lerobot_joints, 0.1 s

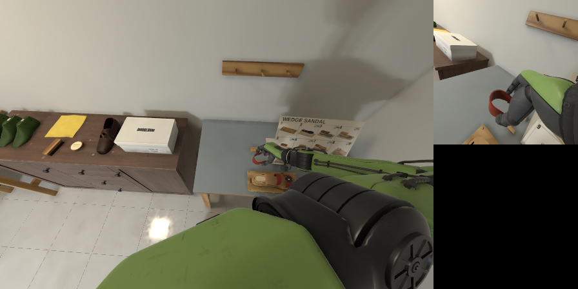R joints -48 71 111 -8 82, 337 -354 172, 14 28 -95, 99 -3 13, 30, tips 15 15 125, 15 77 126, 6 43 69, -10 41 61. Torso joints 883. Base. Head -22 58. Camera 114 -26 823, 49 -20 -85, -38 -93 0
{"j1.pos": -48.2, "j2.pos": 70.7, "j3.pos": 111.0, "j4.pos": -8.2, "j5.pos": 81.7, "grip.pos": 31, "thumb_x.pos": 14.9, "thumb_y.pos": 15.0, "thumb_z.pos": 124.6, "index_x.pos": 15.0, "index_y.pos": 76.5, "index_z.pos": 125.7, "middle_x.pos": 6.5, "middle_y.pos": 43.4, "middle_z.pos": 68.9, "ring_x.pos": -9.8, "ring_y.pos": 41.3, "ring_z.pos": 60.5, "t1.pos": 882.5, "forward.pos": 0.0, "left.pos": 0.0, "turn_left.pos": 0.0, "pan.pos": -22.0, "tilt.pos": 58.0}

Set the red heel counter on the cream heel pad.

{"j1.pos": -47.3, "j2.pos": 61.1, "j3.pos": 109.8, "j4.pos": -13.8, "j5.pos": 81.3, "grip.pos": 16, "thumb_x.pos": 15.0, "thumb_y.pos": 19.4, "thumb_z.pos": 124.3, "index_x.pos": 15.3, "index_y.pos": 72.6, "index_z.pos": 125.3, "middle_x.pos": 6.5, "middle_y.pos": 43.4, "middle_z.pos": 69.2, "ring_x.pos": -9.8, "ring_y.pos": 41.3, "ring_z.pos": 60.4, "t1.pos": 882.5, "forward.pos": 0.0, "left.pos": 0.0, "turn_left.pos": 0.0, "pan.pos": -22.0, "tilt.pos": 57.9}
